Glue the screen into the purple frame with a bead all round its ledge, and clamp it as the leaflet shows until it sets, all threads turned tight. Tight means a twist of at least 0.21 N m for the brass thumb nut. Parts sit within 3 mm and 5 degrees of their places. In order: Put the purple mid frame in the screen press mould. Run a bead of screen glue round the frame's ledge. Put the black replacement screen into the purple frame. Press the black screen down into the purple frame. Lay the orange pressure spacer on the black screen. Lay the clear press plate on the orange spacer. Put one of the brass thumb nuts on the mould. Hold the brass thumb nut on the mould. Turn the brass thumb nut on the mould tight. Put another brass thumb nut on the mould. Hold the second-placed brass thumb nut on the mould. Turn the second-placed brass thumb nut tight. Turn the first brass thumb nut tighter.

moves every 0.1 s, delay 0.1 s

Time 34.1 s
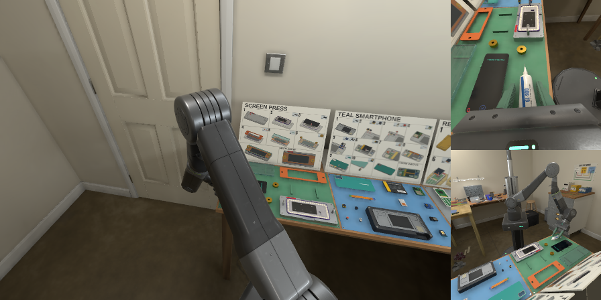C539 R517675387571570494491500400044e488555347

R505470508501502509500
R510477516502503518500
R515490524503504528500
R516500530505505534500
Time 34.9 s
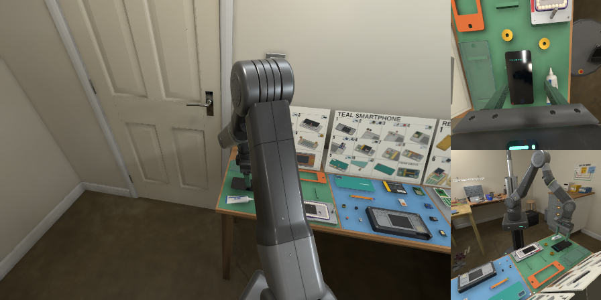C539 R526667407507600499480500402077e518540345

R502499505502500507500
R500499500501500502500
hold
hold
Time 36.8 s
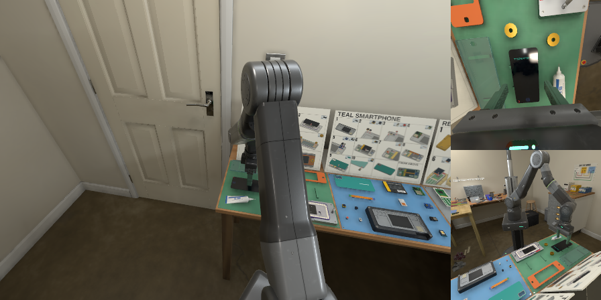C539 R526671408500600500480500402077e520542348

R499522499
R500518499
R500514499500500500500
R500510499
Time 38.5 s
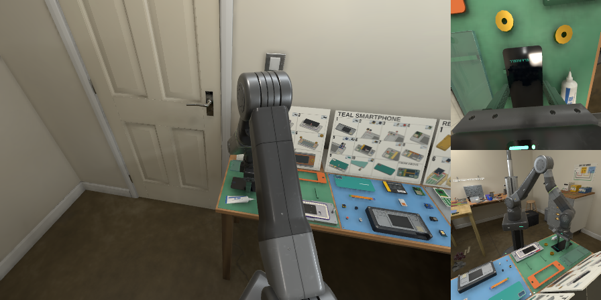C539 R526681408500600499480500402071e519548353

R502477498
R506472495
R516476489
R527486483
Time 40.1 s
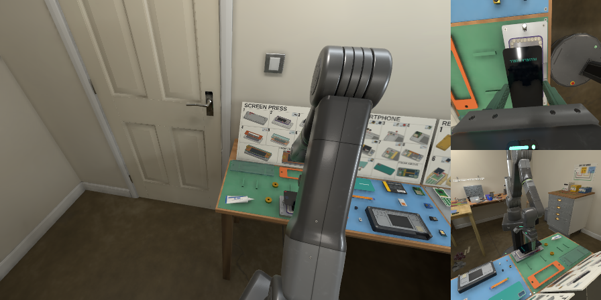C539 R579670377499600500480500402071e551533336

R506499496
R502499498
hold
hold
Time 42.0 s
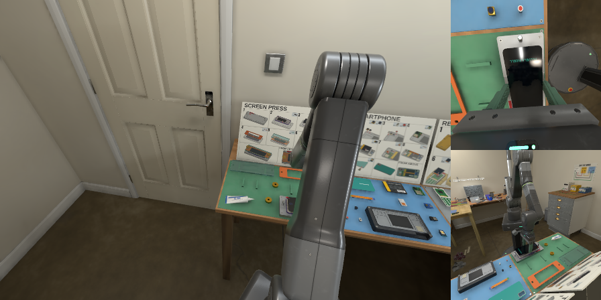C539 R582676374506600494480495402071e551537341

R500504499
R500502499
R499501500
R498500501
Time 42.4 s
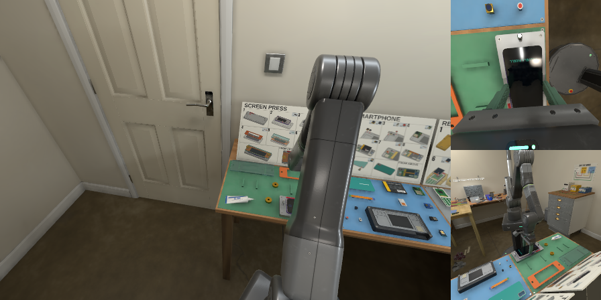C539 R582677374507600494480495402071e551538342

R498500502
R498501502
R498501501502500500500
R498502501503500501500
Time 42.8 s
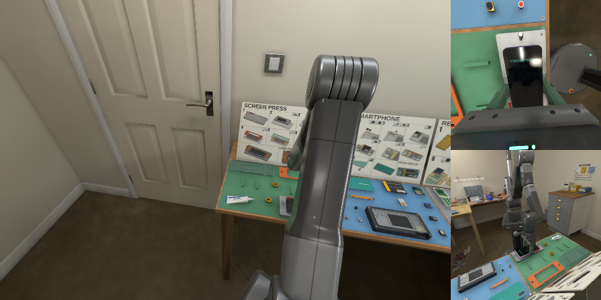C539 R581677375507600494480496402071e551538342

R498502501504500501500
R498503501505500501500
R498501500503500500500
R498501500502500500500
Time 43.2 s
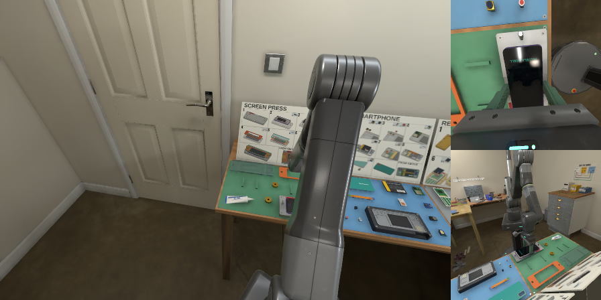C539 R581677375507600498481499402071e551537342

hold
hold
R498501500501500500510
R498501500501500500506
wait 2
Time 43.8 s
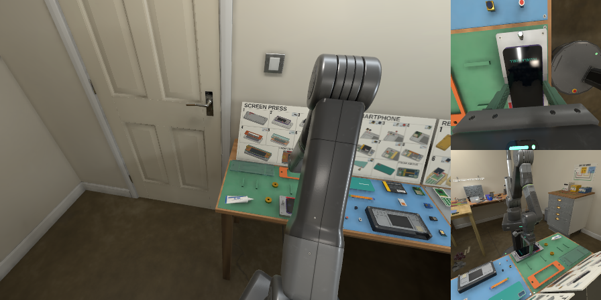C539 R581678375507600498480500402071e551537342

hold
hold
R501497499501500502500
R503492498501500505500
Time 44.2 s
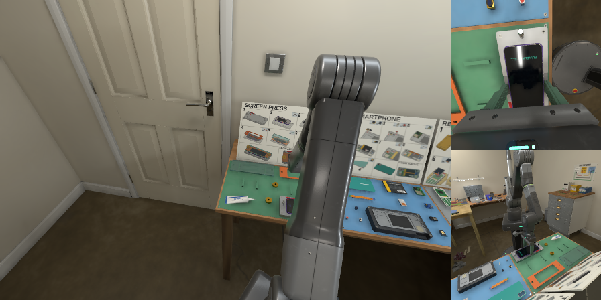C539 R581678375506600499481500402077e552537341

R504490497501500506500
hold
R500498499
hold
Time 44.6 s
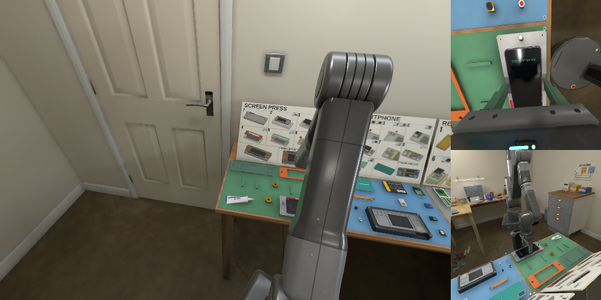C539 R582675375500600500481500402077e554536339

R499499499500500500470
hold
hold
R500500499
hold
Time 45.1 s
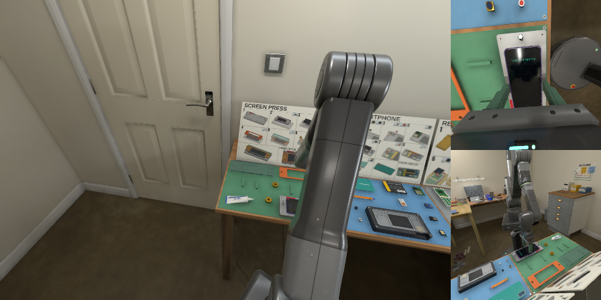C539 R582675375500600500481500402049e554536339

hold
R500501499
R500505499
R500507499
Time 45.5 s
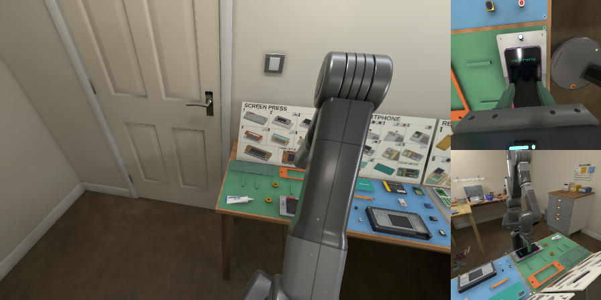C539 R582676375500600500481500402047e554537340

R499505499
R498503499
R498503500
hold
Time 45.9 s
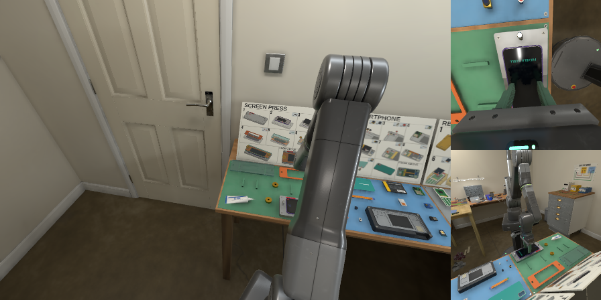C539 R582678375500600500481500402047e554538341

hold
R498497500
R498491500
R500480500
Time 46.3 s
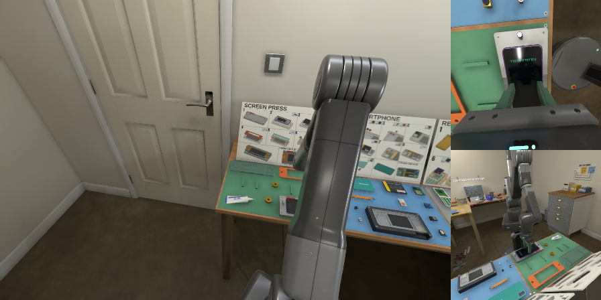C539 R581677375500600500481500402047e553537340

R501471504500500500532
R503475514
R505483526
R507492538
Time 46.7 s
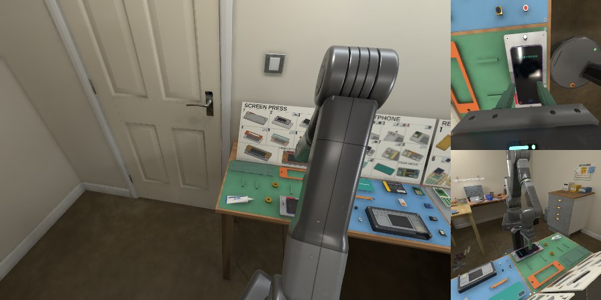C539 R582667380500600500481500402047e552533336

R509498545
R509500547
R509500547
R510500547
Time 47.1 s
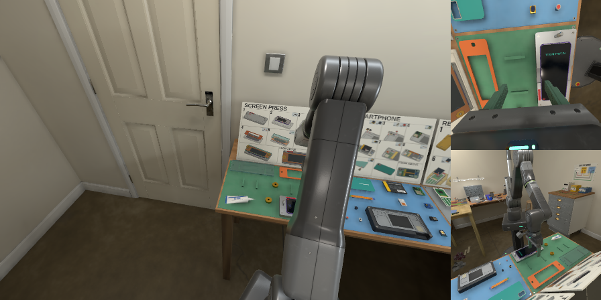C539 R586666399500600499481499402079e554542346

R510500546
R508500541
R506499534
R505499523
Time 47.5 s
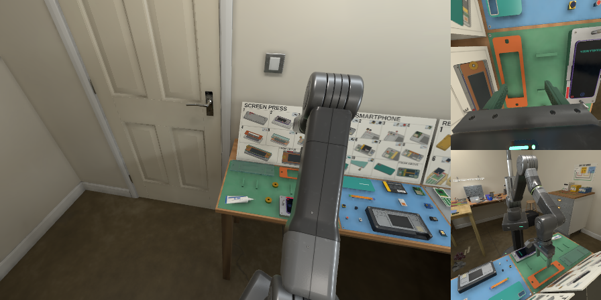C539 R590666419500600499481499402079e555552355

R503499513
R501499505
R500499501
hold
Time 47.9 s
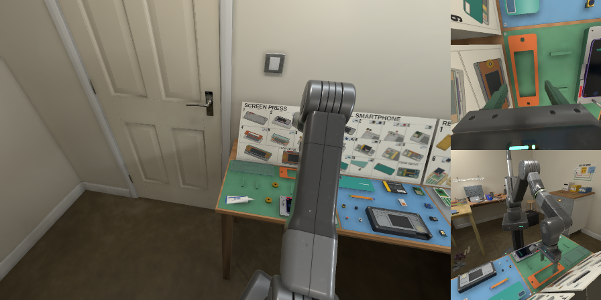C539 R591666424500600499481500402079e556555357

hold
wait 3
R500504499
R501509498
R501517498500501500500
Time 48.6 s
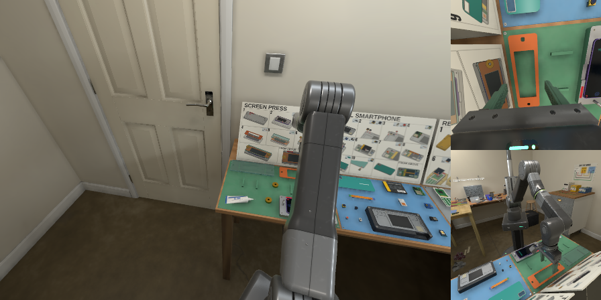C539 R591668424500600500481500402079e556556358

R501522498
R501522498
R501519499501500500500
R500514499
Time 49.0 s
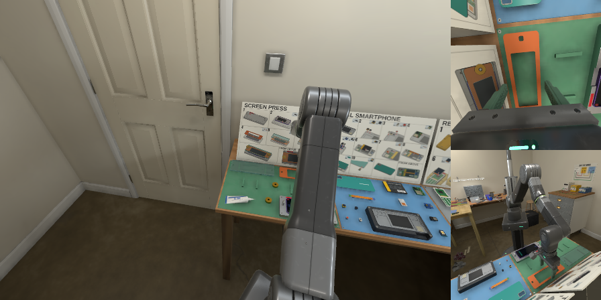C539 R591678424500600500480500402079e557561361

R500510499
R500505499
hold
hold
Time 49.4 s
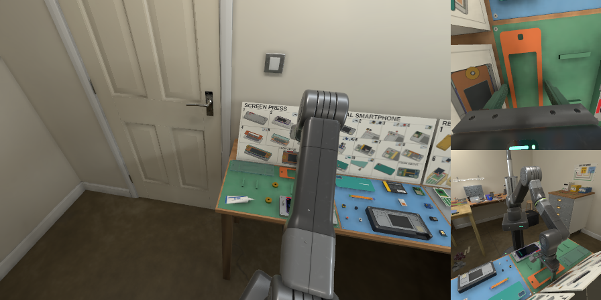C539 R591681424500600500480500402079e557562362

R500499499500500500481
hold
hold
hold
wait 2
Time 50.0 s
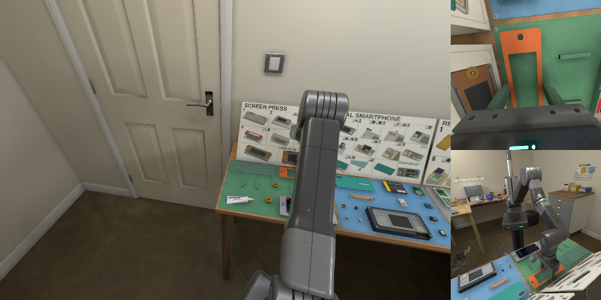C539 R591681424500600500480500402069e557562362

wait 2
R500494499
R500487498
R500478497
R499473494
R497476485
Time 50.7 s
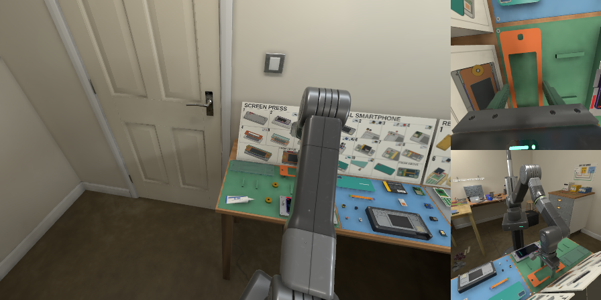C539 R591674424500600500480500402069e556557358

R495484472
R493492461
R491498454
R490500451
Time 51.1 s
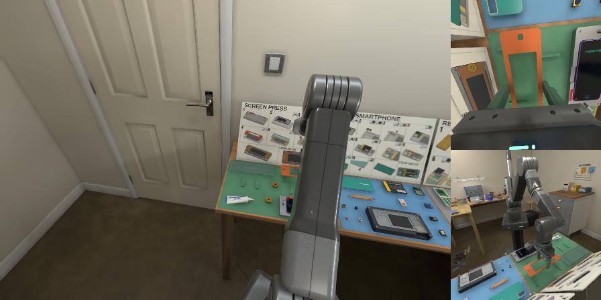C539 R589669411500600500480500402069e555546350

R490500450
R490500450
R490500452
R492500457
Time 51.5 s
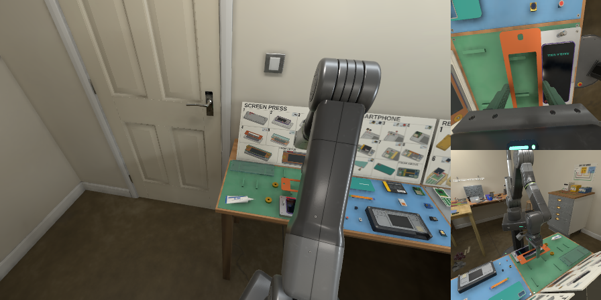C539 R584669389500600500480501402069e553537340

R493500464
R495500475
R497499485
R498499493
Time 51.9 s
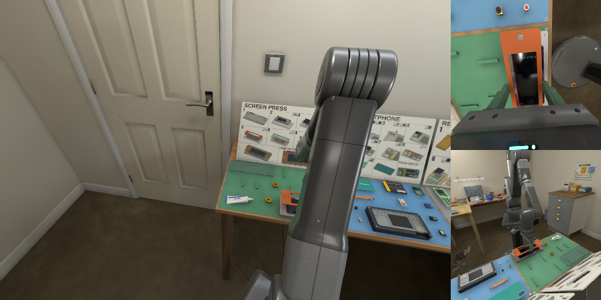C539 R582670376500600500480500402069e552533335

hold
hold
hold
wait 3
R501502499
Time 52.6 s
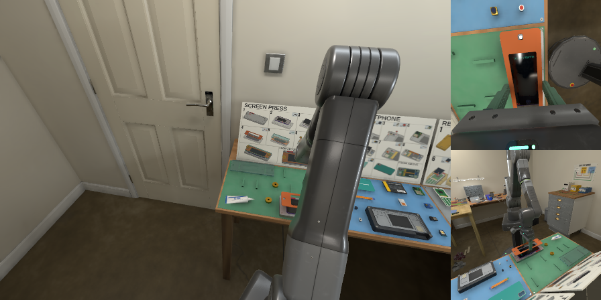C539 R581669375500600500480500402069e552533335

R501504498
R500508499
R500511499
R500513499
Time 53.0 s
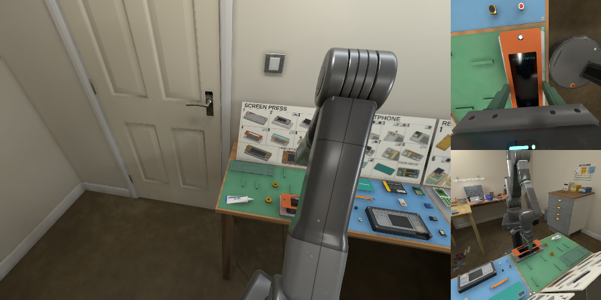C539 R582673375500600500480500402069e553535338

R500512499
R500509499
R500506499
hold
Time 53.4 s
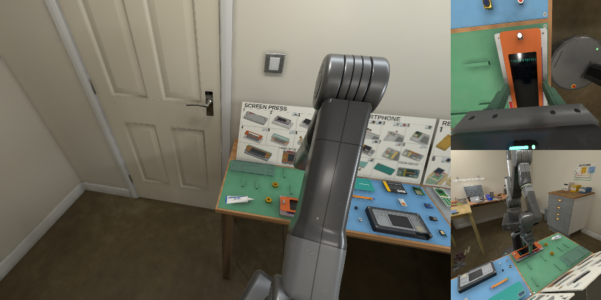C539 R582678375500600500480500402069e554537341

hold
hold
R499500499500500500510
R499500499500500500509
R500499499
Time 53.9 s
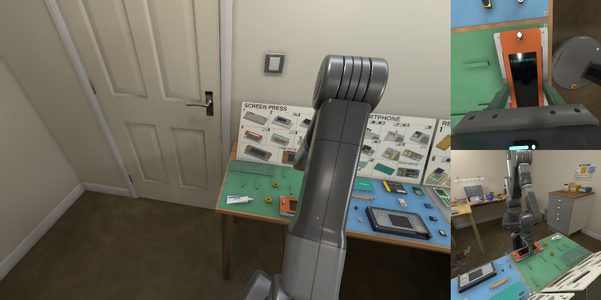C539 R582678375500600500480500402079e554538341

hold
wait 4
R500494499
R499488499
R498478501
